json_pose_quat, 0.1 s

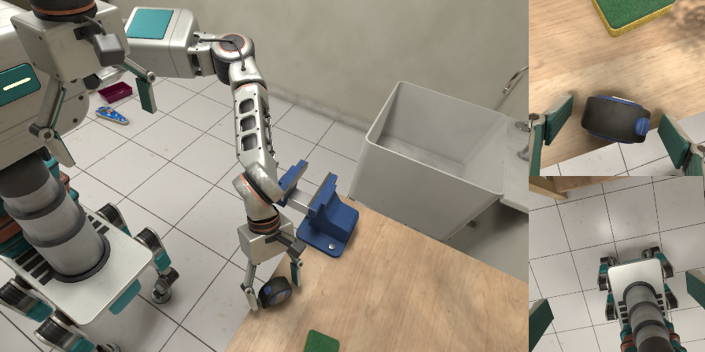R 415 54 381, 0 0 -100, 0 -100 0, 144. L 711 119 36, 35 -20 -91, -49 -87 0, 100. Camera 788 -155 702, -30 61 -73, 85 51 8
{"right": {"position": [0.415, 0.054, 0.381], "rotation": [0.000, 1.000, 0.000, 0.000], "gripper": 0.144}, "left": {"position": [0.711, 0.119, 0.036], "rotation": [0.052, 0.947, -0.246, 0.201], "gripper": 0.100}}

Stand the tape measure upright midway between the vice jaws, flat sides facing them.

{"left": {"position": [0.711, 0.120, 0.035], "rotation": [0.051, 0.947, -0.243, 0.201]}}
